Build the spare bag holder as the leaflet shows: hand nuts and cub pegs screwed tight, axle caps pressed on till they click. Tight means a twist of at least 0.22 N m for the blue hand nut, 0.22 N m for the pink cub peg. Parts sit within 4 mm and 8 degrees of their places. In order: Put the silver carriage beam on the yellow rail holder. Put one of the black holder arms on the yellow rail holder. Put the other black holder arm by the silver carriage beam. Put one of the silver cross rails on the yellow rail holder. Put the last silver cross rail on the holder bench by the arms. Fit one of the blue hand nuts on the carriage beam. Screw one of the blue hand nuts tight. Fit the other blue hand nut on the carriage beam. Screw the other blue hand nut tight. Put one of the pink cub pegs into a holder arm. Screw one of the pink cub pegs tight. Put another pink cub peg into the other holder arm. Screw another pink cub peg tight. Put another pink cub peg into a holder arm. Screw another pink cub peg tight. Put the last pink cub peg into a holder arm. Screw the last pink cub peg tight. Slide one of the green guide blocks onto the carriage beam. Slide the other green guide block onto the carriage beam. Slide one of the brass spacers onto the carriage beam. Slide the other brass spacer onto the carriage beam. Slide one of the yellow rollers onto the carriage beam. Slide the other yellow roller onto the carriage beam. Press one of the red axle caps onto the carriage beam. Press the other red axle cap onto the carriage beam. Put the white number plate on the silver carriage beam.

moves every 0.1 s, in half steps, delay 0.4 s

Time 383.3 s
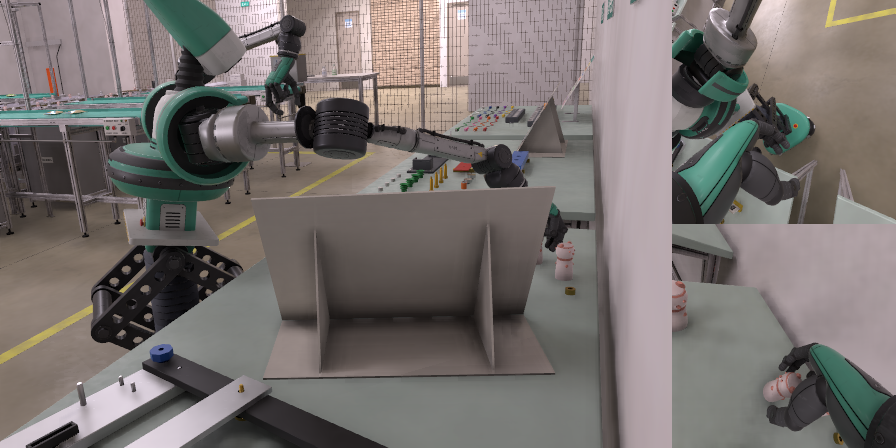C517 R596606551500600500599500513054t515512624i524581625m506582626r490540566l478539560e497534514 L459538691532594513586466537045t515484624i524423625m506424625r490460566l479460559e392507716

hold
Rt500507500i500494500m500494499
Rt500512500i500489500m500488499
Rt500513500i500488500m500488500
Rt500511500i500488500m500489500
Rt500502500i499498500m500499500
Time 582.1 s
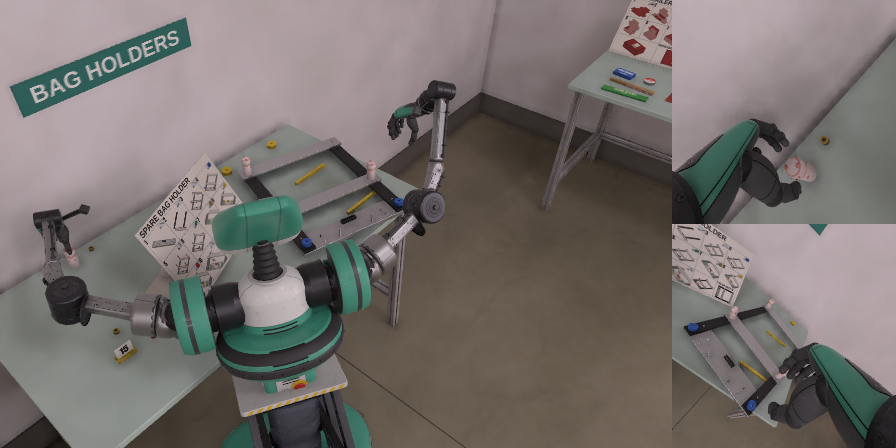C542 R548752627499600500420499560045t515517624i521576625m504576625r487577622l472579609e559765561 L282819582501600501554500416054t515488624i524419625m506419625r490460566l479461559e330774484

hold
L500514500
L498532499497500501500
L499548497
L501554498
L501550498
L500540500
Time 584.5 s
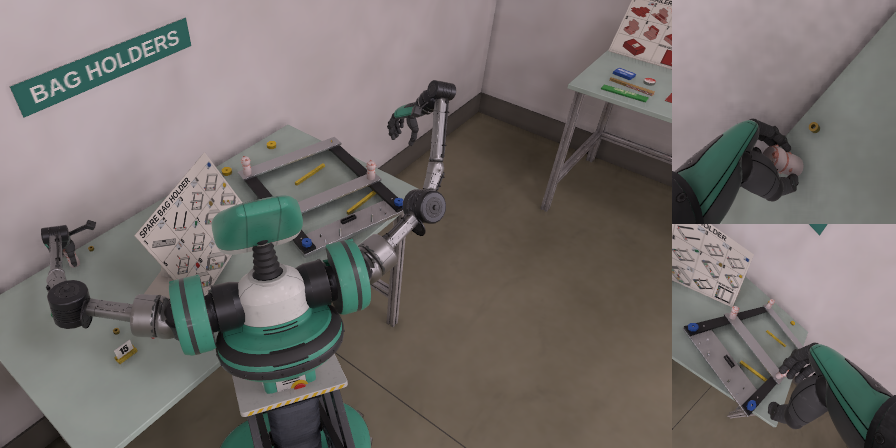C542 R548752627499600500420499560045t515517624i521576625m504576625r487577622l472579609e559765561 L282835581501600500554499416030t515476624i524431625m506431626r490460566l479461559e330778484

Lt502477492i498511496m499511495r500500497l501499497
Lt501483495i499509498m500509497r500500497l501499498
Lt501484495m500508497r500500497l500500498
Lt501485495r500500497l500500498
Lt501487496i498508497m500507497r500500497l500500498
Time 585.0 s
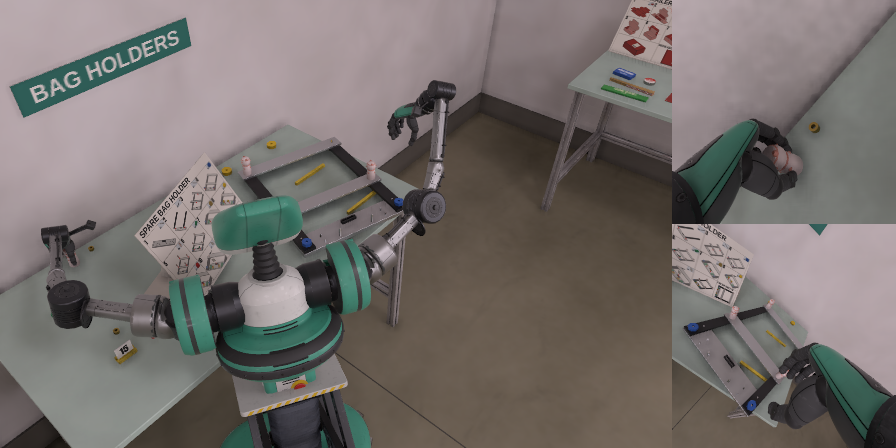C542 R548752627499600500420499560045t515517624i521576625m504576625r487577622l472579609e559765561 L282835581501600500554499416023t516472624i524434625m506435625r490460564l479461557e330778484

L500494500i498507498r500500497l500499498
L500486500i499507498m500506498l500499498
L500474500t501484496i499508498m500507498r499499498l500499498e499490502
L502464501500498500500t501483495i499509497m500508497e503482499
L506450500500492500500t501481495i499510497m500509497l500499499
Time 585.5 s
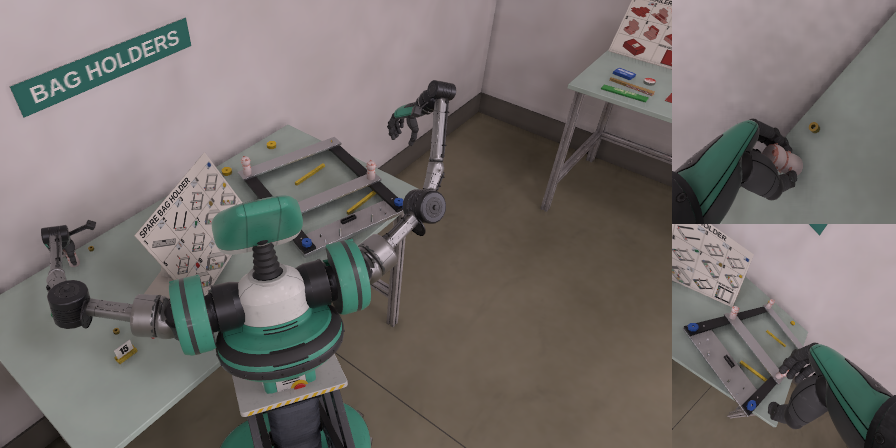C542 R548752627499600500420499560045t515517624i521576625m504576625r487577622l472579609e559765561 L282835581501600500554499416023t516473624i524434625m506435625r490460560l479460554e330778484

L512432502500484500500t501482495r500499499
L518418502500472500500
L525406506500462500500
L530400506500456500500t501479493i498511497m500511496r500498499
L534398505500452500500t501477493i498512497m500512496
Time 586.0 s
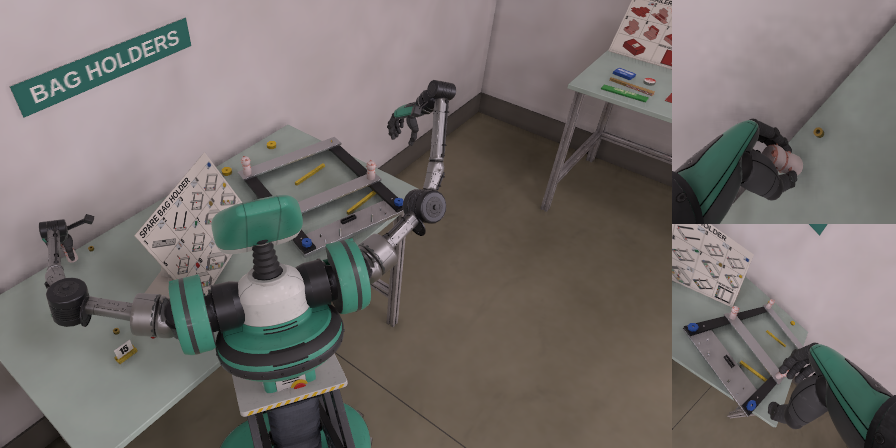C542 R548752627499600501420499560045t515517624i521576625m504576625r487577622l472579609e560765561 L282826581501600500557500418023t515472624i524434625m506435625r490459557l478458551e330774483

L536398506500448500500t502476492i498513496e515454530
L535398508498448499500t502477492e521446543
L535398508498448499500t502478493i498511497m499511496e527442551
L536400506498446499500t501480494i498510497m499510496
L536400506497446501500t501481494
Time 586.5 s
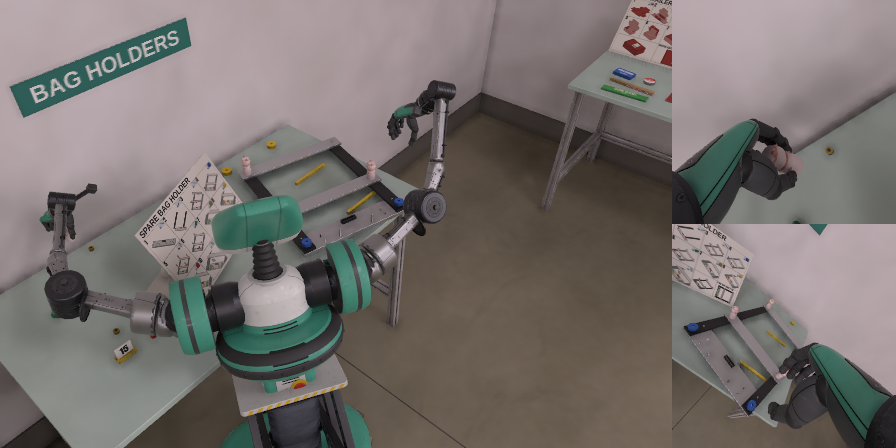C542 R548752627499600500420499560045t515517624i521576625m504576625r487577622l472579609e560765561 L288805582501600500579500439023t515472624i524434625m506435625r490457556l478458551e331769485

L536404506497448501500t501483495i498509497m500509496
L530422506500460500500m500508497
L520446503500472500500t501484496i499509498
L508472501498484499500t501486496i499508498m500507497
Lt501488497i499506499m500506498
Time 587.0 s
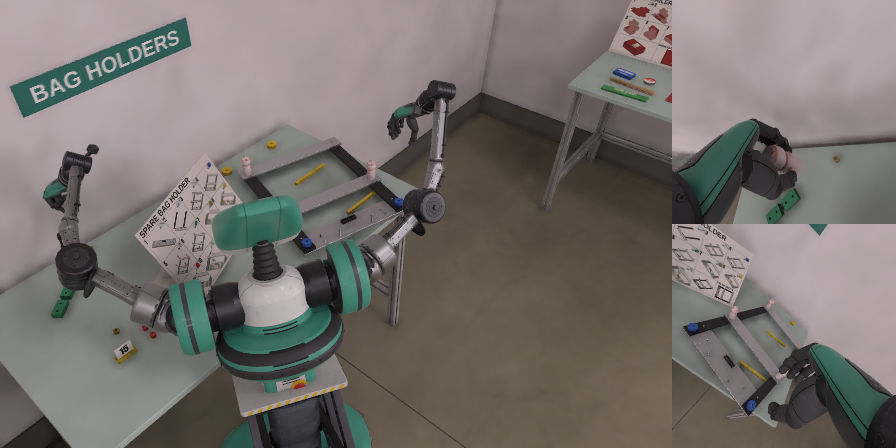C542 R548752627499600501420499560045t515517624i521576625m504576625r487577622l472579609e559765561 L297780584501600499598499481023t515473624i524434625m506435625r490457556l478458551e338756498

Lt501488497m500505498
hold
Li499507498
B502495500
B507487500
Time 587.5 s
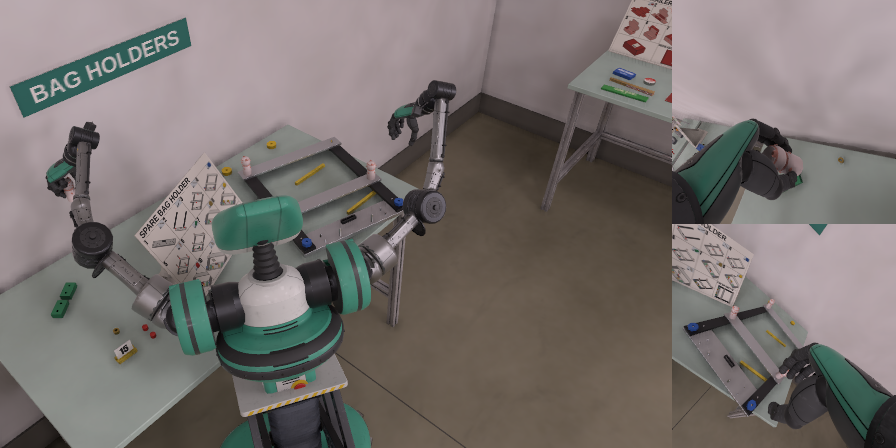C542 R548752627499600500420499560045t515517624i521576625m504576625r487577622l472579609e559765561 L301768585501600499600499503024t515473624i524434625m506435625r490457556l478458551e345749507

B512476500
L508498507 B517467500
L508498507499500502500 B521458500
B525451500
B528445500
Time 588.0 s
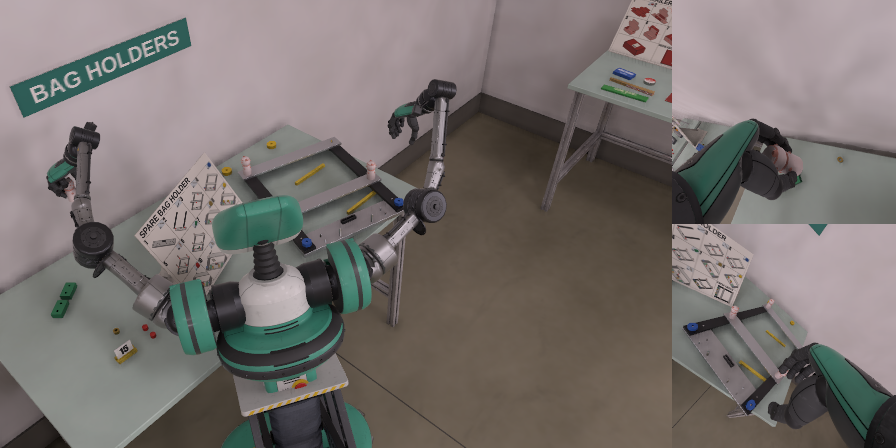C542 R549751628500600501420499560045t515517624i521576625m504576625r487577622l472579609e561765563 L302768585502600499600498503024t515473624i524434625m506435625r490457556l478458551e347749509

B531440500
B532437500
B532436500
B532437500
B532438500
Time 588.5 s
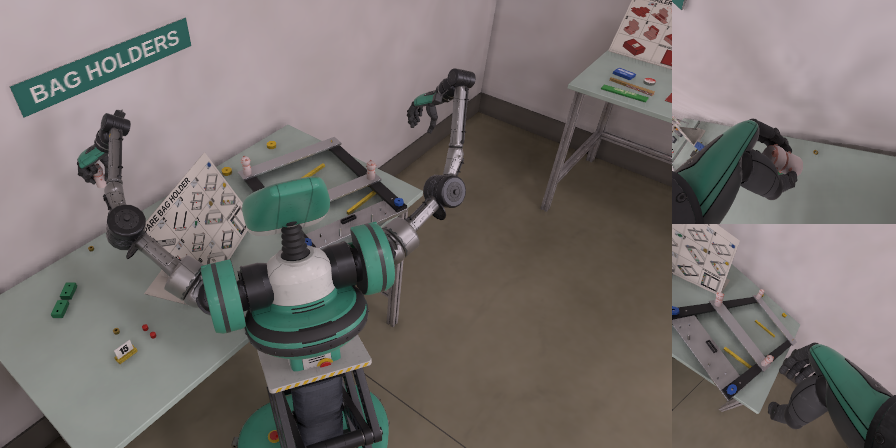C542 R569751649499600501420499560045t515517624i521576625m504576625r487577622l472579609e583765586 L323768606501600499600499503024t515473624i524434625m506435625r490457556l478458551e369750531

B530442500
B526448500
B523455500
B519463500
B514472500
